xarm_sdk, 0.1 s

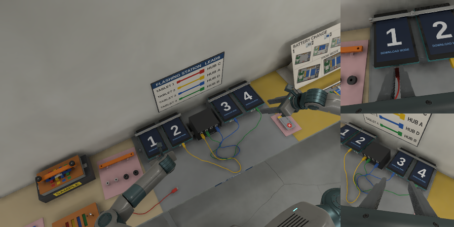R 578 -394 1111, 58 25 -78, 39 -92 0, 58. L 692 166 881, 55 0 -83, 0 -100 0, 11. Base. Camera 110 217 2179, 52 -14 -84, -43 -90 -11
right.set_servo_cartesian([577.9, -394.1, 1110.9, -179.8, -39.2, 22.7])
right.set_gripper_position(388)
left.set_servo_cartesian([692.3, 165.5, 880.6, -179.8, -33.7, -0.1])
left.set_gripper_position(76)
base.move(0.0, 0.0, 0.0)

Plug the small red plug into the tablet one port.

right.set_servo_cartesian([577.9, -394.0, 1110.9, -179.8, -39.2, 22.7])
left.set_servo_cartesian([701.4, 165.6, 880.9, -179.9, -33.8, -0.1])
left.set_gripper_position(2)
base.move(0.2, 0.1, 0.0)
